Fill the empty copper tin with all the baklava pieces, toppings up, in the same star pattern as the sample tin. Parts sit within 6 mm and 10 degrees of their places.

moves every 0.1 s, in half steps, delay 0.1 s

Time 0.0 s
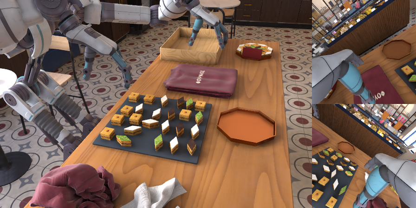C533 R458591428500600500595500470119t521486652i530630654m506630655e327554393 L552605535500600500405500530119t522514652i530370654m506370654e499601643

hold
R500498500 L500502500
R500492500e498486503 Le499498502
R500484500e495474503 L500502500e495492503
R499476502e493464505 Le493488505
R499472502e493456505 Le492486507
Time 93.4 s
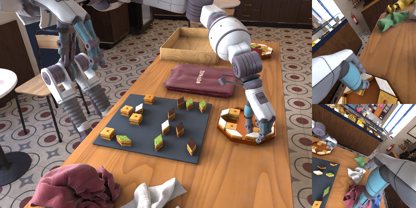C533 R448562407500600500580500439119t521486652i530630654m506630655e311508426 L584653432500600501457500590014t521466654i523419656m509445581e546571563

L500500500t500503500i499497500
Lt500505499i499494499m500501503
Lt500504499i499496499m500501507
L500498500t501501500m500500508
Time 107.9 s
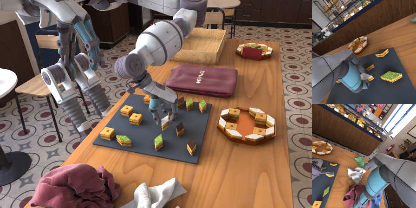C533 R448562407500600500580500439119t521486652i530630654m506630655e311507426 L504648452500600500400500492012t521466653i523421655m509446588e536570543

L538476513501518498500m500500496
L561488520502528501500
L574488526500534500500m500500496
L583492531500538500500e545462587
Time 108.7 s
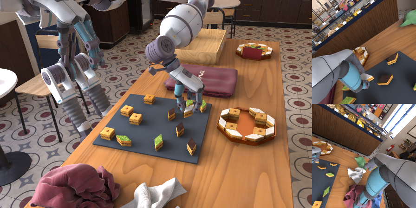C533 R448562407501600500580500439119t521486652i530630654m506630655e311508426 L530642462500600501406500533012t521466653i523421655m509446582e550557567

L590500531499538502500e522482597
L590502531499538502500e519484595
L590500531498538499500e514486588
L589502533500538500500e511488583
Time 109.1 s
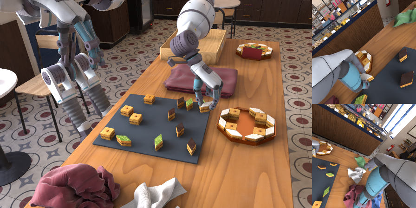C533 R448562407501600500580500439119t521486652i530630654m506630655e311508426 L547642468500600501418500557012t521466653i523421655m509446582e554553586

L590502531500536500500e507486575
L590506531499536502500e503488567
L589508530499538502500e502488555
L583510531499538502500e501488544
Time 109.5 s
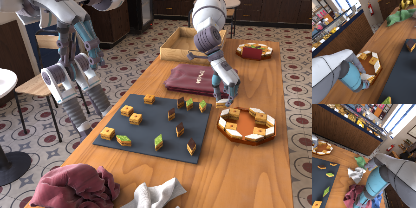C533 R448562407501600500580500439119t521486652i530630654m506630655e311508426 L565643474500600501435500576012t521466653i523421655m509446582e556551601

L573514527500536500500
L561508520500530500500
L541510512500522500500
L522508507500514500500
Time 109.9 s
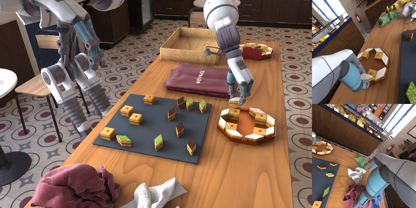C533 R448562407500600500580500439119t521486652i530630654m506630655e311508426 L579645479500600500455500589012t521466653i523421655m509446582e556548607

L512504504
hold
hold
hold
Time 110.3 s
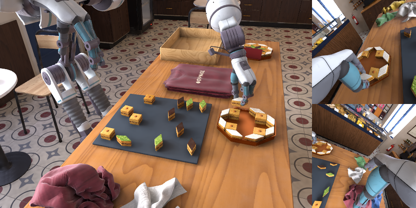C533 R448562407500600500580500439119t521486652i530630654m506630655e311508426 L581645480501600500459500591012t521466653i523421655m509446582e556548608

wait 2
L501506498
L501512498499498502500
L500518497
L500522500
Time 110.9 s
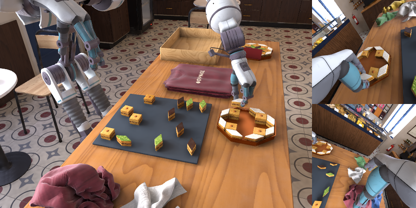C533 R448562407500600500580500439119t521486652i530630654m506630655e311508426 L582647480500600500458500591012t521466653i523421655m509446582e556549608

L500524500
L500524500t501494499i501505499m500499499e500508490
L498520499t500498500i500502500m500499500
L498516499t500501500i500499500m500501500
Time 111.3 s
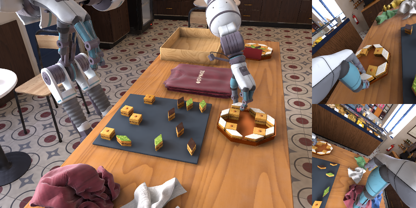C533 R448562407500600500580500439119t521486652i530630654m506630655e311508426 L582652480500600500458500591012t521466654i523421655m509445581e556552607

Lm500501501
L500504500t500501500i500499500
Lt500501500i500499500
Lt500503500i499497500
